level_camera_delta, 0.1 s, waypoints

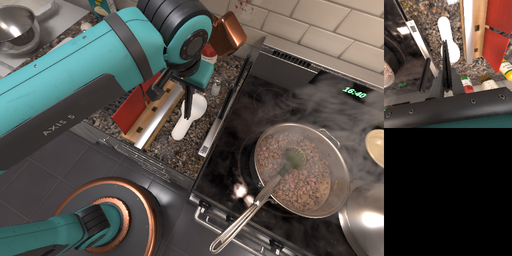R 13 371 296, 13 95 27, -89 -1 45, 15. Camera 1512, 5 90 43, 100 -5 0

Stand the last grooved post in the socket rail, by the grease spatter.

R559515401499500500485
